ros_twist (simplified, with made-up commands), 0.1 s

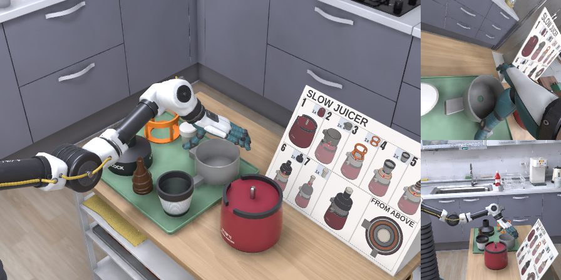R 646 -480 82, 0 0 -100, 50 -87 0, 96, tips 15 -37 106, 21 130 107, 4 130 108, -13 131 104, -31 125 83. Base. Camera -437 -956 1049, 71 32 -62, 41 -91 0

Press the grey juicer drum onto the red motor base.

twist: {linear: {x: 0.003, y: -0.004, z: -0.055}, angular: {x: 0.00, y: 0.00, z: 0.00}}
gripper: {position: 0.096}
thumb: {thumb_x: 0.000, thumb_y: 0.000, thumb_z: 0.000}
index: {index_x: 0.000, index_y: 0.000, index_z: 0.000}
middle: {middle_x: 0.000, middle_y: 0.000, middle_z: 0.000}
ring: {ring_x: 0.000, ring_y: 0.000, ring_z: 0.000}
little: {little_x: 0.000, little_y: 0.000, little_z: 0.000}
cmd_vel: {linear: {x: 0.000, y: 0.000}, angular: {z: 0.00}}
